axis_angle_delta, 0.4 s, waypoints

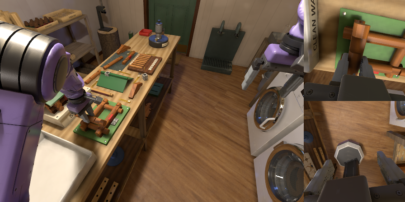R 480 -300 1208, 0 0 -100, -22 -97 0, 94. L 493 340 962, 0 0 -100, 96 -27 0, 26. Base. Camera 130 8 1488, 68 7 -73, 10 -100 0

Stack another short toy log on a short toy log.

right position: 0.0 0.0 0.0
left position: 0.2 0.0 -1.8; rotation: 0.25 0.97 0.01 7.8; gripper: 1.7
base: 0.0 0.0 0.0
